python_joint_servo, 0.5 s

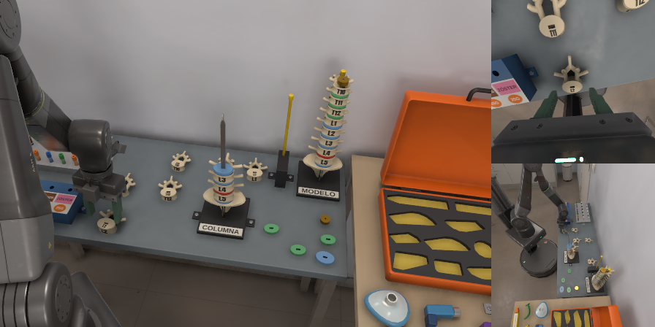R joints -56 38 113 7 38 17, 278 233 60, -15 -9 -98, 54 -84 0, 62. Torso joints 413. Base. Camera 110 -445 903, 47 50 -72, 75 -66 3
arm.servo_j([-0.972, 0.662, 1.972, 0.115, 0.671, 0.305])
arm.gripper.move(0.062)
torso.move(0.413)
base.move(0.000, 0.000, 0.000)

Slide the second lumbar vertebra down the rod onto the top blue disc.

arm.servo_j([-0.972, 0.769, 1.972, 0.135, 0.564, 0.289])
